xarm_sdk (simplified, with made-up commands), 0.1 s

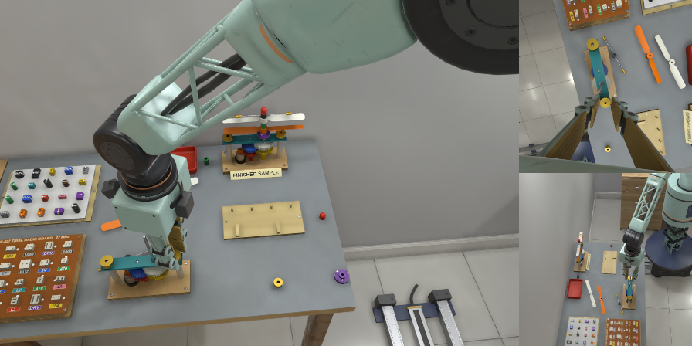R 498 -764 121, 0 0 -100, -77 -64 0, 31. Base. Camera 600 -331 879, -37 -51 -78, -81 58 1
arm.set_servo_cartesian([498.1, -764.1, 120.8, 179.8, 0.1, -50.3])
arm.set_gripper_position(149)
base.move(0.0, 0.0, 0.0)

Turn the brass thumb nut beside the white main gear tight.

arm.set_servo_cartesian([498.0, -764.0, 120.9, 179.8, 0.1, -30.8])
base.move(-0.1, 0.0, 0.0)
